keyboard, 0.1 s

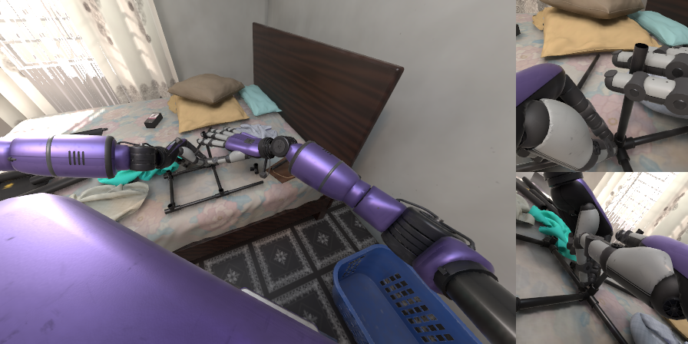R -150 609 640, -41 89 21, -78 -46 43, 85, tips 120 154 151, 60 256 163, 10 275 171, -40 259 164, -86 217 143. L -286 625 681, 57 79 24, 38 0 -92, 0, tips 27 -69 218, 29 -92 220, 11 -77 119, -18 -72 106, -38 -70 96. Camera 671, 0 72 69, 100 1 0

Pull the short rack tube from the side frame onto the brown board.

R> a9 w4 L> f5
